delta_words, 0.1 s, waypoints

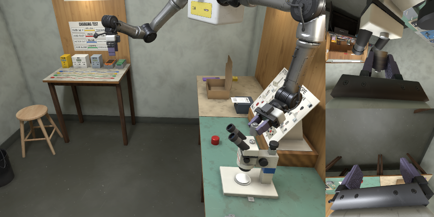R -314 384 1422, -1 100 -1, -3 1 100, 94. L 347 516 753, -75 56 -35, 42 -1 -91, 30. Base. Camera 1587, -1 49 87, 100 3 0

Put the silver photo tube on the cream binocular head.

R left 1 near 1 L down 12 near 1 ccw 1 close 30 B500500501
